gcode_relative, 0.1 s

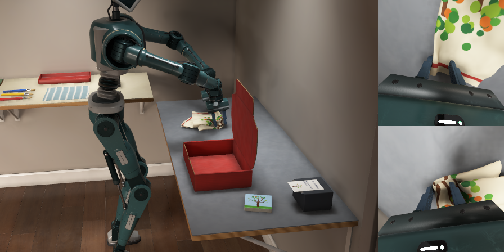R 524 -91 27, 16 0 -99, -99 0 -16, 41. L 530 94 26, 17 1 -99, -99 1 -17, 41. Base. Camera 35 -2467 996, 13 92 -38, 99 -14 -1

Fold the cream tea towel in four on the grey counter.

T1 G91 G1 X0.0 Y-0.1 Z0.9 A0.0 B0.0 C0.0 S44.0
T2 G91 G1 X0.5 Y0.0 Z0.9 A0.0 B0.0 C0.0 S43.5
